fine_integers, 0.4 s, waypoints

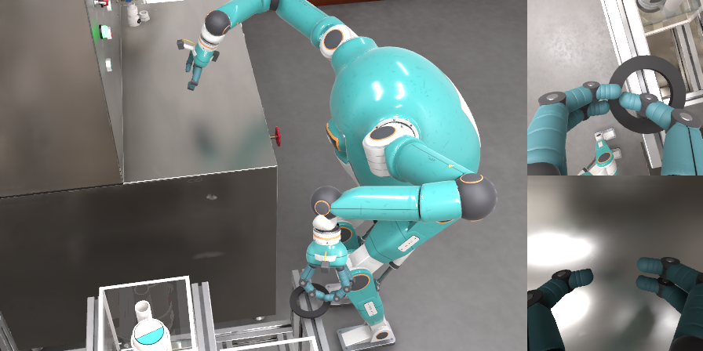R 536 -350 98, 40 -16 -90, -14 -98 12, 46, tips 0 -32 130, 12 31 131, -12 31 131. L 302 522 79, 4 41 -91, 94 -32 -10, 4, tips 0 13 131, 12 -2 129, -12 -13 131. Camera 582 1418 1349, -11 -72 -69, -99 16 -1
53633,-35003,9819,29291,-1631,6229,4602,0,-3243,12973,1152,3077,13058,-1151,3061,13078,30152,52179,7948,-22824,-16031,-3990,359,0,1316,13101,1151,-175,12855,-1151,-1329,13133

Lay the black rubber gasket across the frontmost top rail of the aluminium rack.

53632,-35018,9819,29292,-1632,6229,4582,0,-3236,12976,1151,3133,13047,-1152,3070,13068,30289,51746,7334,-22828,-16029,-4000,0,0,692,12671,1151,-192,12828,-1152,-486,12699
